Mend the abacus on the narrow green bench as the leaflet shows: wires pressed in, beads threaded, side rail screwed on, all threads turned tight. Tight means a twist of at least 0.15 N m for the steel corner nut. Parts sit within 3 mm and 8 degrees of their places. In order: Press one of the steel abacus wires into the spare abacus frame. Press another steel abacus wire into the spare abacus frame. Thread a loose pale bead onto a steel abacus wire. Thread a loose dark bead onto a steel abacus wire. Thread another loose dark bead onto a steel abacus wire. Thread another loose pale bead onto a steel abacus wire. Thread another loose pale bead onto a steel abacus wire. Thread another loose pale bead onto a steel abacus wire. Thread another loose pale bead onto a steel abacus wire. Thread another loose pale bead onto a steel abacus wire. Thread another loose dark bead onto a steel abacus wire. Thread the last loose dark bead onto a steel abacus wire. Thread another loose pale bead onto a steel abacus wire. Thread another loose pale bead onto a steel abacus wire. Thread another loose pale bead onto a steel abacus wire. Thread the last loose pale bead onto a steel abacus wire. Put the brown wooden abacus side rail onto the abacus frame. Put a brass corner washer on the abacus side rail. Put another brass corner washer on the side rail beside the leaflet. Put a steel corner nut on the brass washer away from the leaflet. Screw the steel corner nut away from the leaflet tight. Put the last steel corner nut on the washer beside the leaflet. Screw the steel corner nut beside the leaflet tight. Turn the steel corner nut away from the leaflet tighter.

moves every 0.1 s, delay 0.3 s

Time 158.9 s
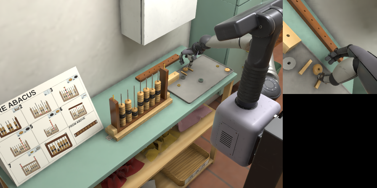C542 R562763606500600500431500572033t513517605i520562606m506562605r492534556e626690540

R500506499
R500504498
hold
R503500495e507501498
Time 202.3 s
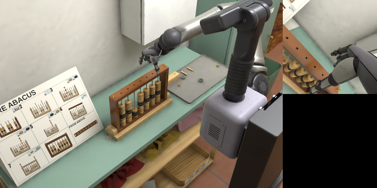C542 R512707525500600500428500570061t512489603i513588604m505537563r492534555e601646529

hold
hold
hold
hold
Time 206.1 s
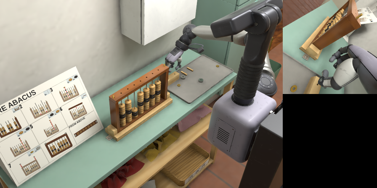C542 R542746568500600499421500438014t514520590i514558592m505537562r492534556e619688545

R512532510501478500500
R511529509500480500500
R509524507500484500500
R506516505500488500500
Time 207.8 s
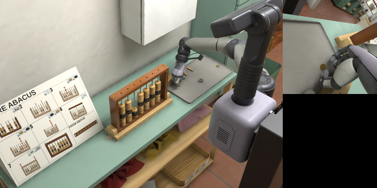C542 R550771574500600500456500410014t514520590i514558592m505537562r492534556e604700547

hold
Rt500504500i500496500
Rt500505500
Ri500495500
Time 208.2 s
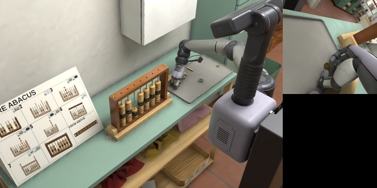C542 R550773574499600500456500410014t514520590i514558591m505537562r492534556e603701546

Ri500496501
Rt500502500i500496501
Ri500496501
Rt500502500i500495500
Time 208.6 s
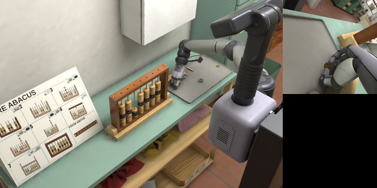C542 R550773574499600500456500410007t514525591i515553591m505536562r492534556e603701546

Rt500499500i500499500
Rt501501498i501497498m500500499r500500498
Rt501502498m500500497
Rt501504498i501496498r500500497
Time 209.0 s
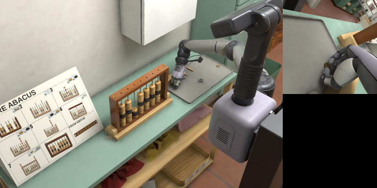C542 R550773574499600500456500410005t514526591i515551592m505536562r492534556e603701546

R500496499i500496499m500500497
R500492499m500500497r500500498
R500488499r500500498
R500486499t500504499m500500497r500500498
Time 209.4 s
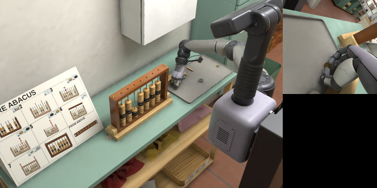C542 R550773574500600500456500410005t515526590i515550591m505537559r492534553e604701546

R500485498
R499485498m500500498r500500498
R499486498500501499500
R499487498500503500500e506497501
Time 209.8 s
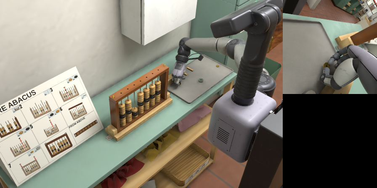C542 R550768574500600500456500410005t515526590i515550591m505537556r492534551e605698547

R498487496500507500500i501496498m500501499r500501499e511495501
R497486495500511500500e516494500
R495482493500516500500e520492500
R494480491500519500500
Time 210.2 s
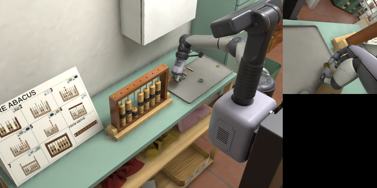C542 R550764574500600500453500412005t515526590i515550591m505537555r492534549e607696547

R493478490500522500500
R493477490500523500500
R493477490500523500500
R493477489500523501500
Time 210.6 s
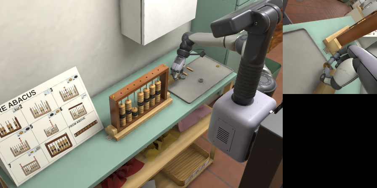C542 R548758571500600500435500424005t515526590i515550591m505538554r492535549e615693546

R493478489500523501500
R493478489500523501500
R493477490499523500500
R493477490499523500500
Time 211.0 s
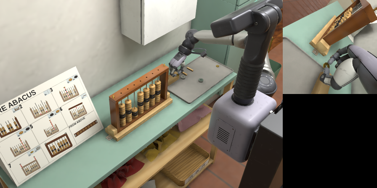C542 R545750568500600500416500446005t515526590i515550591m505538554r492535549e624689545

R493477490500523500500
R493478489500523500500
R492478489500523500500
R492477490500523500500
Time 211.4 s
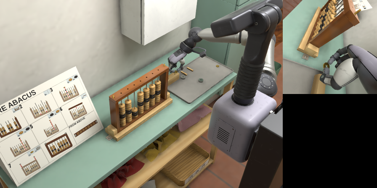C542 R543742565500600500404500471005t515526590i515550591m505538554r492535549e630685542

R492477490500523500500
R493477490500523500500e506492496
R493478489500523500500
R493478490500523500500
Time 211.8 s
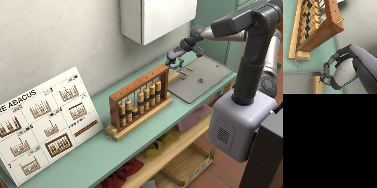C542 R540734561500600500400500500005t515526590i515550591m505538554r492535549e633681540

R492477490500523500500
R492478490500523500500
R492478490500523500500
R493478489500523500500
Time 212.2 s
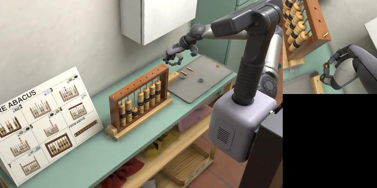C542 R538725558500600500405500531005t515526590i515550591m505538554r492535549e633677539

R492478489500523500500
R491479488500523500500e485482498
R490482486500523500500
R488485484500523500500
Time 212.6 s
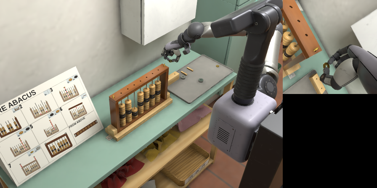C542 R535719555500600500415500553005t515526590i515550591m505538554r492535549e630671538

R488489484500521500500
R489493485500518500500
R492497488500513500500
R495499492500508500500
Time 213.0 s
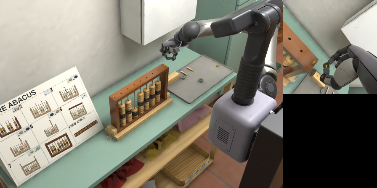C542 R531713550500600500433500575005t515526590i515550591m505538554r492535549e623663537

R497499495500504500500
hold
hold
hold
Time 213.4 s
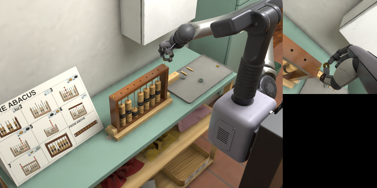C542 R529712547500600500443500582005t515526590i515550591m505538554r492535549e618659536

R499504500
R499509500
R499511500
R500509499
R500507499
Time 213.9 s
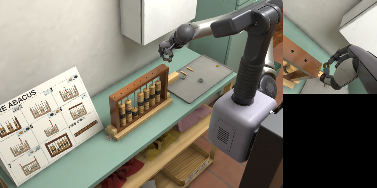C542 R529713547500600500444500583005t515526590i515550591m505538554r492535549e617660536

R500506499
R500505499
R499504499
R499503499
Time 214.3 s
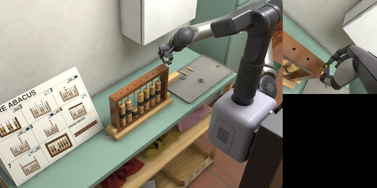C542 R529717547500600500444500583005t515526590i515550591m505538554r492535549e617660537

R499503499
R500502499
hold
hold
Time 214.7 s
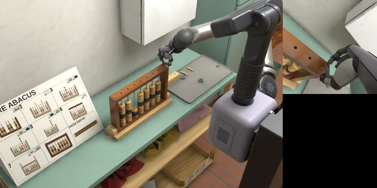C542 R529718547500600500444500583005t515526590i515550591m505538554r492535549e617661537

hold
R500501499
R500504499
R499506499
R499505499t501503499i500497499r500501499
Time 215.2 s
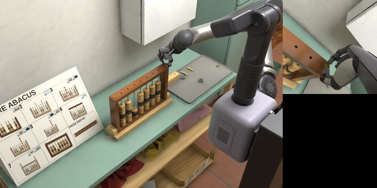C542 R529719547500600500444500583005t515526590i515550591m505538554r492535549e617661537

R499503499t500501500i500499500r500501500
Rt500499500i500501500r500499500
Rt500498500i500503500r500499501
Rt500496500i500504500
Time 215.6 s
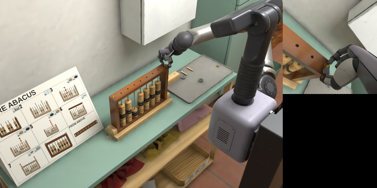C542 R529721547500600500444500583005t515526591i515550592m505538554r492536548e616661537

Rt499495500i499507500m500499503r500500502
Rm500500505r500499504
Rm500500505r500499505
R500499499m500500505
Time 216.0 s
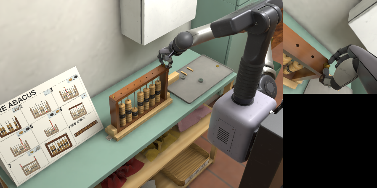C542 R529721547500600500444500583010t515522590i515554592m505537555r492535549e616661537

R500495499r500500503
R500489499t500501500e503500500
R501480500m500500501e505498498
R502476502t501500500i500501500e507497497
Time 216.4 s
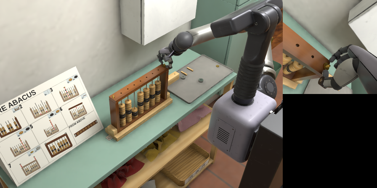C542 R529721547500600500444500583014t514520590i514557592m505537561r492534554e616661537

R507480508e511500498
R512488515t500499500
R520499525500499500500
R526507533500498500500
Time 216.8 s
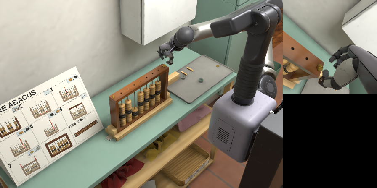C542 R530714548500600500444500583014t514521590i514558592m505537562r492534555e619661537

R532513541
R536516545501497500500
R538518546501497500500
R540520545500497500500
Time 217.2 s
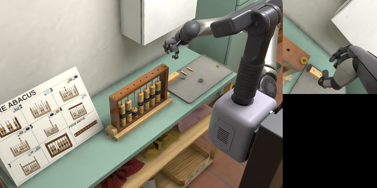C542 R539715559500600499442500582015t514520590i514558592m505537562r492534555e628667537

R541524543500498500500
R542527541500498500500
R542530538501497500500
R543532535501497499500
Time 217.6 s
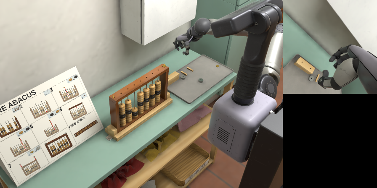C542 R553722576500600499439500579015t514520590i514558592m505537562r492534555e640678536

R543535532501497499500
R543536530500497500500
R543537529500497500500
R544536529
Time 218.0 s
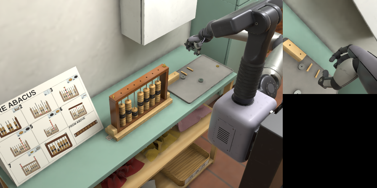C542 R569734589500600500436500577015t514520590i514558592m505537562r492534555e649689533

R544537530500498499500
R543536530501498500500
R543536530501497500500
R542536529500497500500
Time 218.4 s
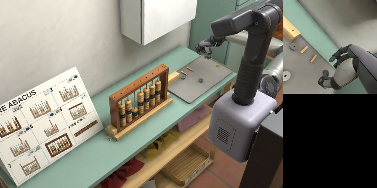C542 R585747599500600499434500575015t514520590i514558592m505537562r492534555e653696530

R538532526
R533526523501498499500
R524518516
R515512511
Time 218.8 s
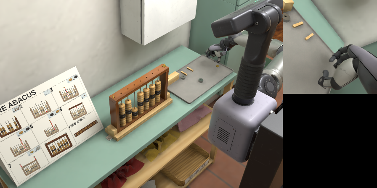C542 R600760610500600499431501573015t514520590i514558592m505537562r492534555e651695532

R507505505
hold
hold
hold
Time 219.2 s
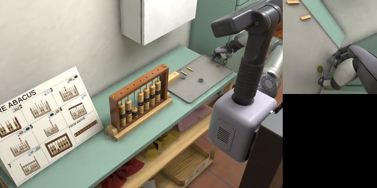C542 R607766615500600500430500572015t514520590i514558592m505537562r492534555e646693535

R499503499
R499508499
R499512498
R499514498
R499513499
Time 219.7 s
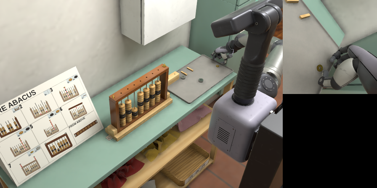C542 R607767615500600500431500572015t514520590i514558592m505537562r492534555e646693535

R500511499
R499506499
hold
hold
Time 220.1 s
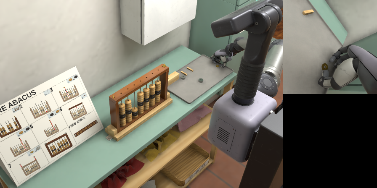C542 R607772615500600500431500572015t514520590i514558592m505537562r492534555e644694537

Rt500504500i500496501
Rt500505500
Ri500496501
Ri501495500
